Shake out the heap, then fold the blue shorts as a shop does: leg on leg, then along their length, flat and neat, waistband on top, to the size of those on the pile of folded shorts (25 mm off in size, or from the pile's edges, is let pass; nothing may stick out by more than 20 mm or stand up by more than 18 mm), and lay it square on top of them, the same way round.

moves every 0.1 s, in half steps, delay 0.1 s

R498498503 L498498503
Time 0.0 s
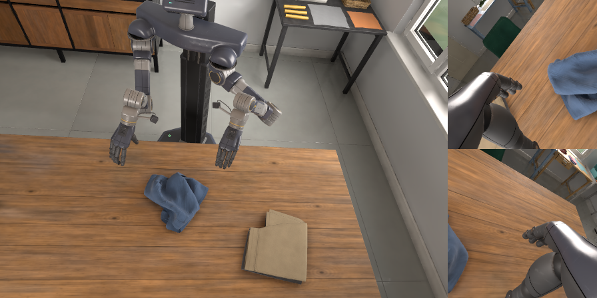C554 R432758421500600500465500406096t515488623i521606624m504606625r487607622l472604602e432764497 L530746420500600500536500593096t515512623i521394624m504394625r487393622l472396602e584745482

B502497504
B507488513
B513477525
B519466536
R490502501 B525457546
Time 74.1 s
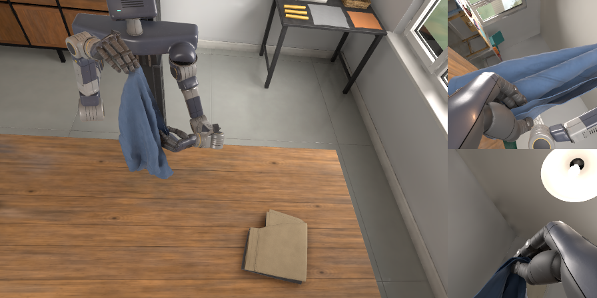C554 R454639414575531442524405481000t517539625i521553626m504548626r488547622l472549609e395724447 L468722424411467532533502594005t516464625i521442625m504446626r487446622l472442610e504788493

Lt500495500i500505500m500506500r500505500l500506500
Lt500494500i500506500r500504500l500506500
Lt500492499i500506499
Lt500496498i500507498
Lt502481493i499510496m501507496
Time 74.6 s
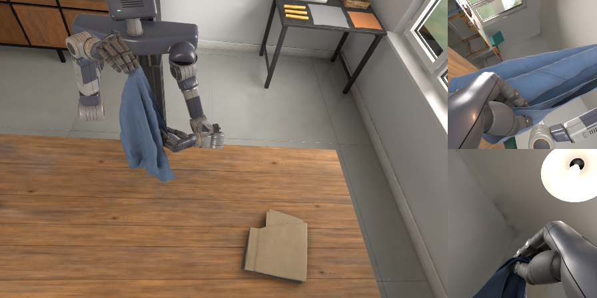C554 R454639414575531442524405481000t517539625i521553626m504548626r488547622l472549609e395724447 L468722424411467532533502594000t515463626i521447626m504450627r487453622l472451610e504788493

Lt504465484i498518492m501512493
Lt507452472i497525487m502515491
hold
Lt507454472
hold
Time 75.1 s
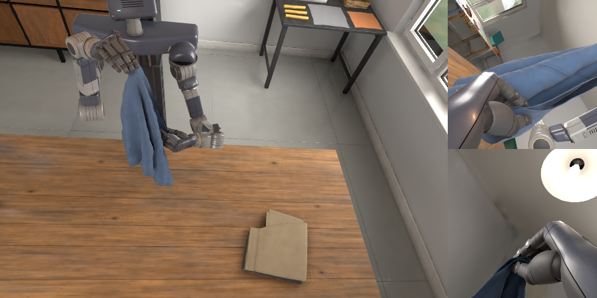C554 R454639414575531442524405481000t517539625i521553626m504548626r488547622l472549609e395724447 L468722424411467532533502594000t514460625i522447626m502452626r487453622l472451610e504788493

hold
hold
hold
hold
hold
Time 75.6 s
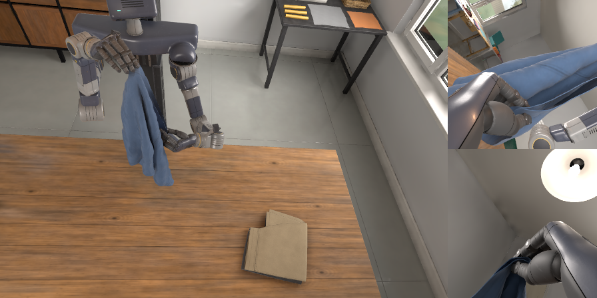C554 R454639414575531442524405481000t517539625i521553626m504548626r488547622l472549609e395724447 L468722424411467532533502594000t514460625i522447626m502452626r487453622l472451610e504788493

hold
hold
hold
hold
hold
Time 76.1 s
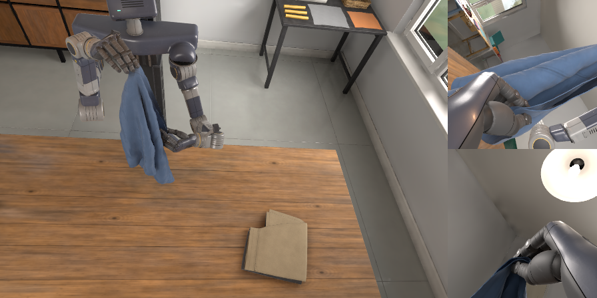C554 R454639414575531442524405481000t517539625i521553626m504548626r488547622l472549609e395724447 L468722424411467532533502594000t514460625i522447626m502452626r487453622l472451610e504788493

hold
hold
hold
hold
hold
hold
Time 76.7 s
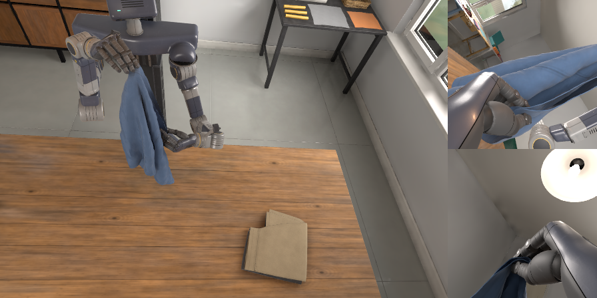C554 R454639414575531442524405481000t517539625i521553626m504548626r488547622l472549609e395724447 L468722424411467532533502594000t514460625i522447626m502452626r487453622l472451610e504788493

hold
hold
hold
hold
R490498506500502500500 L500496504498498496500
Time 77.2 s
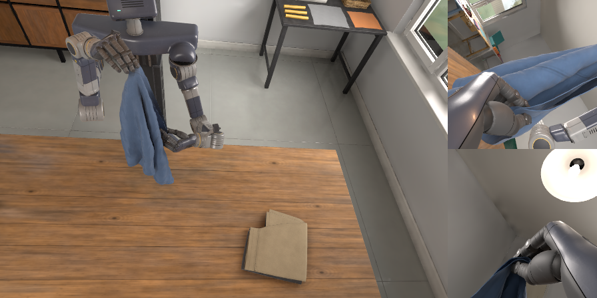C554 R454639414575531442524405481000t517539625i521553626m504548626r488547622l472549609e395724447 L468722424411467532533502594000t514460625i522447626m502452626r487453622l472451610e504788493

R480500507504504500500 L500494507496496491500
R470502508507504500500 L502490508494494487500
R464504510510504499500 L504488509493492484500
R459506511512506500500 L506486510490490481500
R454506513513506501500 L507482511490488478500
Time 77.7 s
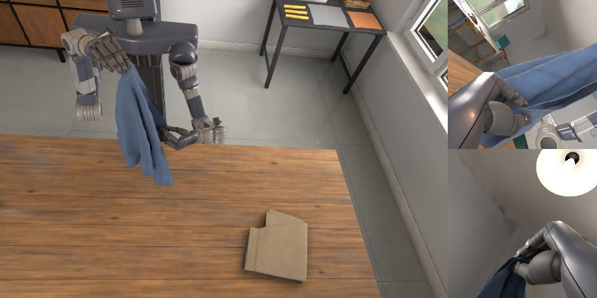C554 R448640416573534441523406474000t517539625i521553626m504548626r488547622l472549609e394724446 L469721426407478529528503596000t514460625i522447626m502452626r487453622l472451610e506787492

R451508513513506501500 L507480511488488477500
R451510513513506501500 L506480513490488478500
R449512512513508501500 L506478513490488478500
R451512513514508499500 L507476511490488478500
R449514512513506498500 L510476510488490477500
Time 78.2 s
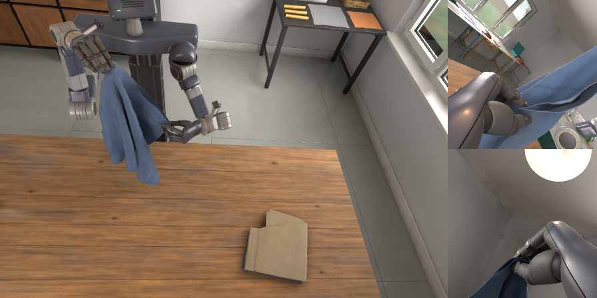C554 R435644418569542441521411460000t517539625i521553626m504548626r488547622l472549609e388722445 L471716428402501518518508598000t514460625i522447626m502452626r487453622l472451610e512782489

R449516512512506500500 L512474511488490477500
R447518511513506501500 L512472511490488478500
R446518513513506501500 L510470510490488478500
R448520514513506501500 L509468512490488478500
R451522513513506501500 L507468511490488478500
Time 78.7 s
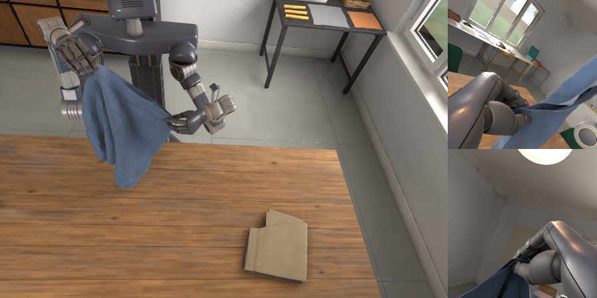C554 R421649421566549443518416449000t517539625i521553626m504548626r488547622l472549609e382721444 L475710429403524506510515598000t514459625i522447626m502452626r487453622l472451610e521774486

R453524514513506501500 L505468512490490478500
R455524514513508501500 L501466510490490478500
R457526515513508501500 L498464511488488477500
R457528515513506501500e470504499 L498462511488488477500
R460530514514506499500e458506501 L496460511490488478500
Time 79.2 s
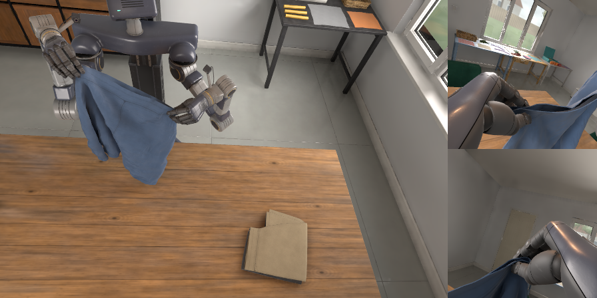C554 R409657424562556446515423437000t517539625i521553626m504548626r488547622l472549609e376721444 L477702431411544492504524597000t514459625i522447626m502452626r487453622l472451610e529763482

R460532514516506500500e446510501 L494460510490488478500
R463532513515506502500e441510506 L495460509490488478500
R464528514513506501500e443512507 L495460509490490478500e525438496
R464528514513506501500e445510508 L493464508490490478500
R467526513513506501500e446508510 L492464509488488477500
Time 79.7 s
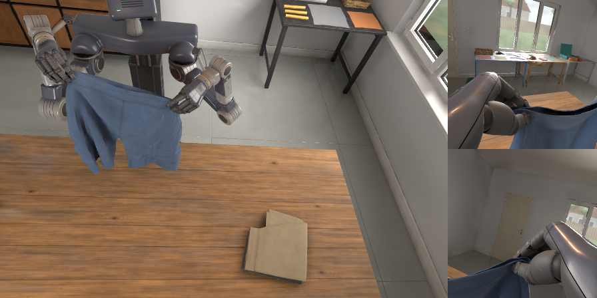C554 R399666427559563450510433427000t517539625i521553626m504548626r488547622l472549609e362723445 L476692432423561478499533594000t514459625i522447626m502452626r487453622l472451610e537746480

R470528513513506501500e446510513 L490466510488488477500
R471526514513506501500e451508513 L488466509489488480500
R471524514514506499500e452506516 L485468510489488480500
R473524515514506499500e450504519 L483468509490488478500
R476522514512506500500e454504520 L483470509491490479500
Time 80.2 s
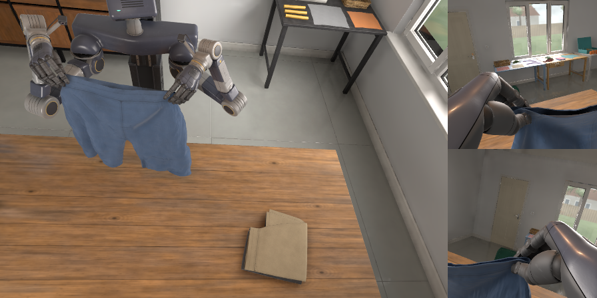C554 R391674430556570455506443418000t517539625i521553626m504548626r488547622l472549609e348725449 L474684434441572463497543590000t514459625i522447626m502452626r487453622l472451610e540730479

R480518511511506502500e457504519 L484476512492492482500
R484514507509504501500e468502516 L488480509492492486500
R489508507506502501500e474502513 L492486507494494490500
hold
L499496502498500499500
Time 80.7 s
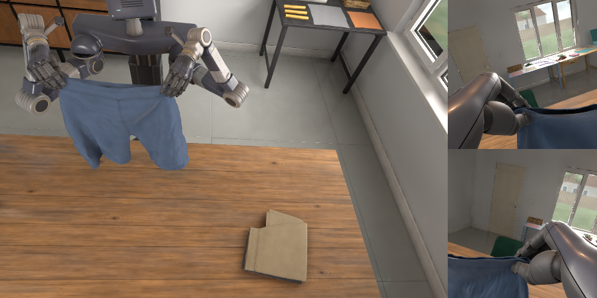C554 R386679432554574459503450414000t517539625i521553626m504548626r488547622l472549609e338726453 L471679435454577455497549587000t514459625i522447626m502452626r487453622l472451610e540716479

L501498503
hold
hold
hold
hold
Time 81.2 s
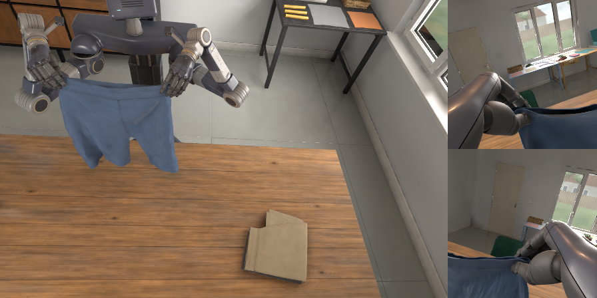C554 R387679432554574459503450414000t517539625i521553626m504548626r488547622l472549609e337725454 L471679435454576455497550587000t514459625i522447626m502452626r487453622l472451610e540716479

hold
L501498503
hold
hold
hold
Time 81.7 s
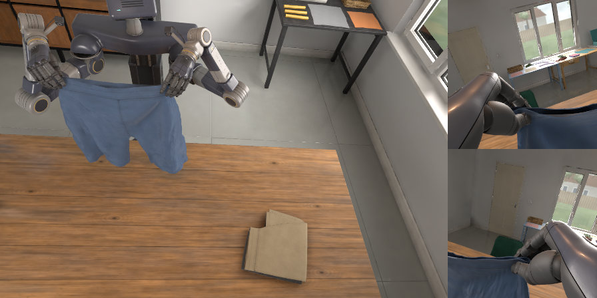C554 R387679432554574459503450414000t517539625i521553626m504548626r488547622l472549609e337725454 L471679435454576455497550587000t514459625i522447626m502452626r487453622l472451610e540716479

hold
hold
hold
hold
hold
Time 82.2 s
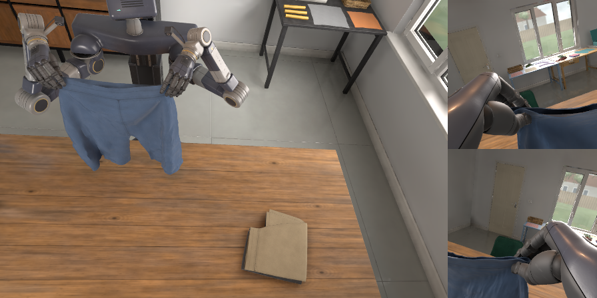C554 R387679432554574459503450414000t517539625i521553626m504548626r488547622l472549609e337725454 L471679435454576455497550587000t514459625i522447626m502452626r487453622l472451610e540716479

hold
hold
hold
hold
hold
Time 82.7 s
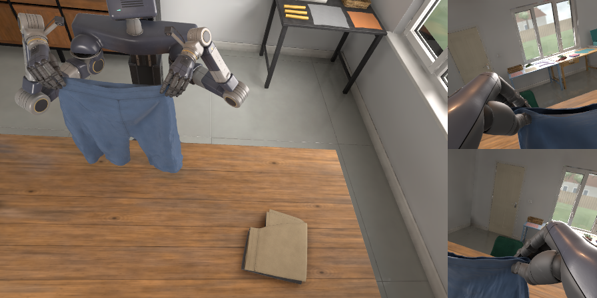C554 R387679432554574459503450414000t517539625i521553626m504548626r488547622l472549609e337725454 L471679435454576455497550587000t514459625i522447626m502452626r487453622l472451610e540716479

hold
hold
hold
hold
hold
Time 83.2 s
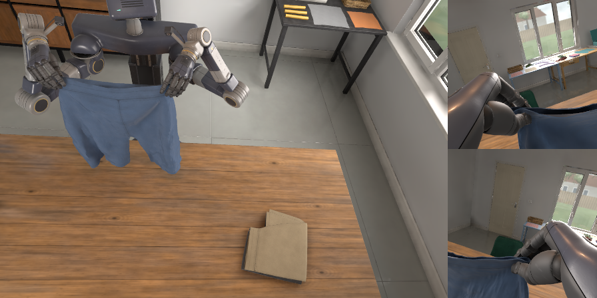C554 R387679432554574459503450414000t517539625i521553626m504548626r488547622l472549609e337725454 L471679435454576455497550587000t514459625i522447626m502452626r487453622l472451610e540716479

hold
hold
hold
hold
hold
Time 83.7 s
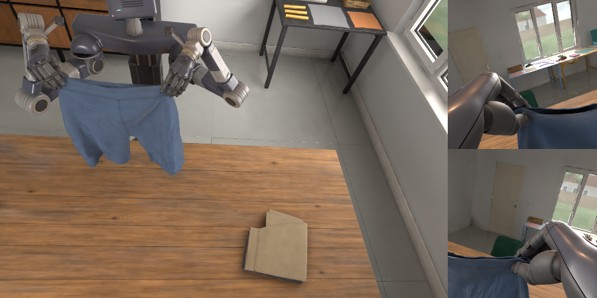C554 R387679432554574459503450414000t517539625i521553626m504548626r488547622l472549609e337725454 L471679435454576455497550587000t514459625i522447626m502452626r487453622l472451610e540716479

hold
hold
hold
hold
hold
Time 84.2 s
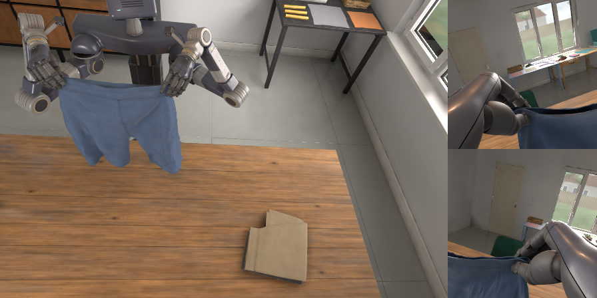C554 R387679432554574459503450414000t517539625i521553626m504548626r488547622l472549609e337725454 L471679435454576455497550587000t514459625i522447626m502452626r487453622l472451610e540716479

hold
hold
hold
hold
hold
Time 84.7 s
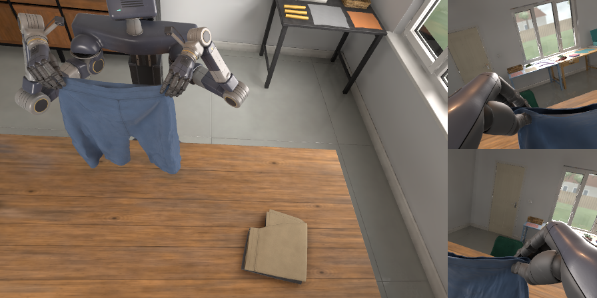C554 R387679432554574459503450414000t517539625i521553626m504548626r488547622l472549609e337725454 L471679435454576455497550587000t514459625i522447626m502452626r487453622l472451610e540716479

hold
hold
hold
hold
hold
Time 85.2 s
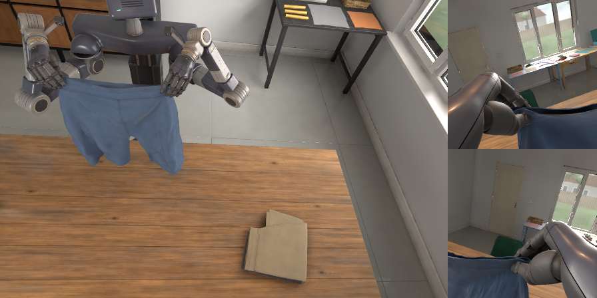C554 R387679432554574459503450414000t517539625i521553626m504548626r488547622l472549609e337725454 L471679435454576455497550587000t514459625i522447626m502452626r487453622l472451610e540716479

hold
hold
hold
hold
hold
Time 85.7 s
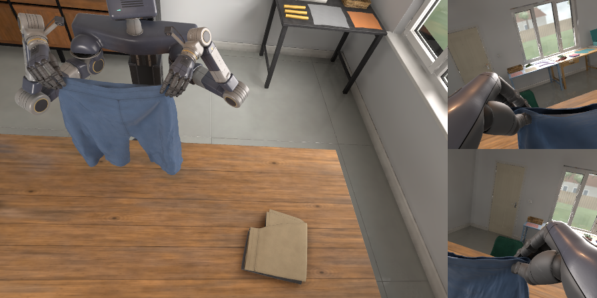C554 R387679432554574459503450414000t517539625i521553626m504548626r488547622l472549609e337725454 L471679435454576455497550587000t514459625i522447626m502452626r487453622l472451610e540716479

hold
hold
hold
hold
hold
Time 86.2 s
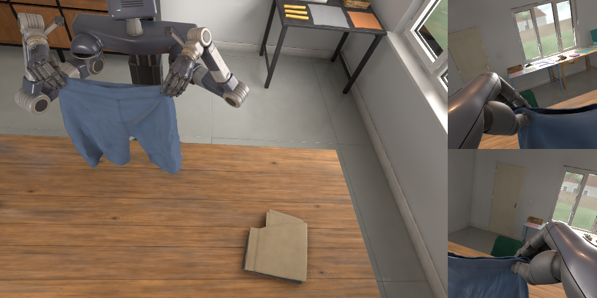C554 R387679432554574459503450414000t517539625i521553626m504548626r488547622l472549609e337725454 L471679435454576455497550587000t514459625i522447626m502452626r487453622l472451610e540716479

hold
hold
hold
Le493502492
Le479510472
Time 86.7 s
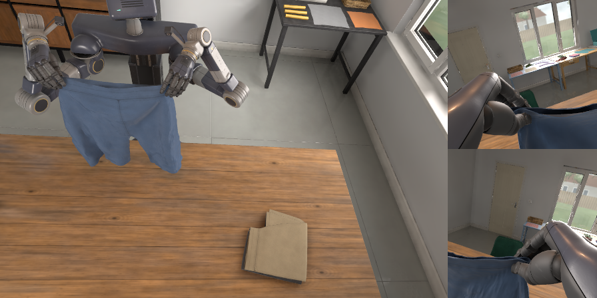C554 R387679432554574459503450414000t517539625i521553626m504548626r488547622l472549609e337725454 L471679435454576455497550587000t514459625i522447626m502452626r487453622l472451610e540716479

Le464516454
R499500502 Le457516450
R499498502 L499496502e459512455
R499468497e479474513 L501468498e483476486
R502438489e453444530 L502436492e495442504
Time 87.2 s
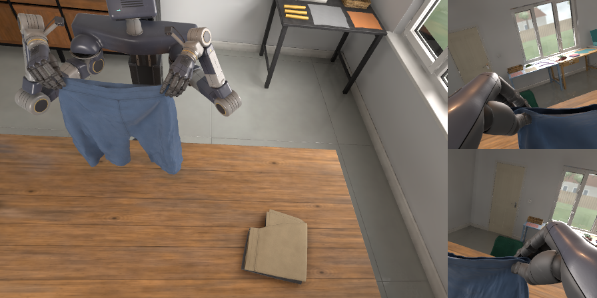C554 R387678432554574459503450414000t517539625i521553626m504548626r488547622l472549609e337725454 L471678434454576455497550587000t514459625i522447626m502452626r487453622l472451610e532720469

R498504499e421500556 L503502502e510502510
R496600511e406582580 L501600514e521594512
R497544494e442536549 L501544494
R497416468501500498500 L501412466
R499454490 L503452488e514448520
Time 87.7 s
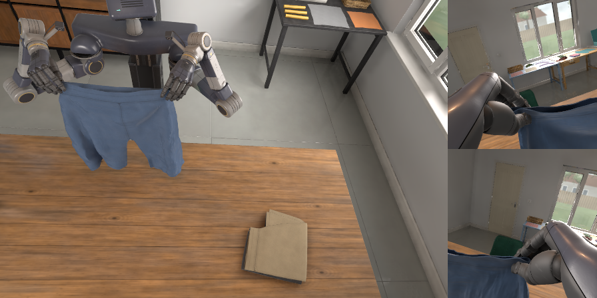C554 R386678429554574459503450414000t517539625i521553626m504548625r488547622l472549609e320726467 L472678432454576454497550587000t514459625i522447626m502452626r487453622l472451610e534723471

R500584532 L503584532e552558551
R501566526 L503566527
R500452496 L499452497
R498438496 L499438497
R496498519 L498498520
